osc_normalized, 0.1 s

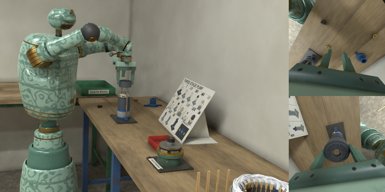R 472 10 1078, 1 0 -100, -86 -51 0, 73. L 374 290 1073, 0 0 -100, 53 85 0, 34. Base. Camera 926 -1899 1412, -17 96 -20, 98 18 5

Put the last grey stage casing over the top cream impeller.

[-0.005, 0.008, -0.090, 0.000, 0.000, 0.000, -0.22, 0.000, 0.000, 0.000, 0.000, 0.000, 0.000, 0.38, 0.000, 0.000, 0.000]
